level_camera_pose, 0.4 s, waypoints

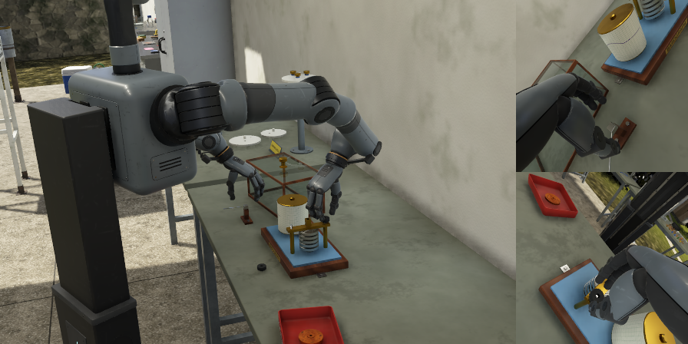R 153 696 1577, 0 100 0, -80 0 -60, 30, tips 17 23 123, 26 70 125, 6 70 125, -13 40 66. L -85 745 1859, 0 100 0, -99 0 17, 64, tips 17 -6 124, 27 -87 125, 6 -87 124, -16 -87 121. Base. Camera 837, -2 34 94, 100 6 0
R538674644500600500420500440030t500500500i500500500m500500500r500500500 L479686715500600500401500517064t500500500i500500500m500500500r500500500 B500500500

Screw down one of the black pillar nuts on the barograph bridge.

R538674645501600500497500400030m500499500r500500499 L479686715500600500401500517065m500499501r500499500
